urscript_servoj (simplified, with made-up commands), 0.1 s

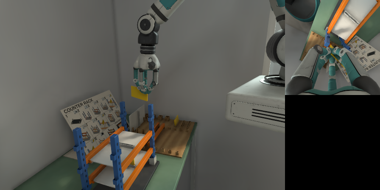R joints -23 13 118 -1 43 24, 498 180 1189, 9 2 -100, 100 -2 9, 8, tips 0 -13 145, 8 -3 147, 8 8 146, -8 9 145, -8 -3 147. Torso joints 875. Base. Camera -13 699 1368, 69 -67 -26, -71 -71 -5
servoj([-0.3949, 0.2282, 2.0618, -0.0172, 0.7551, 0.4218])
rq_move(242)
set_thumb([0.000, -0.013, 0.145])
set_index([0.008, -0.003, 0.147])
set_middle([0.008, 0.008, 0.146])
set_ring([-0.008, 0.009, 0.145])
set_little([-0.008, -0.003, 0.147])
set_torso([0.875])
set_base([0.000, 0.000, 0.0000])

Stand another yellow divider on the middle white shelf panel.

servoj([-0.5161, 0.2609, 2.0648, -0.0331, 0.6873, 0.3937])
rq_move(255)
set_thumb([0.000, -0.002, 0.139])
set_index([-0.002, 0.001, 0.141])
set_middle([-0.004, -0.005, 0.135])
set_ring([0.003, -0.003, 0.135])
set_little([0.003, 0.000, 0.140])
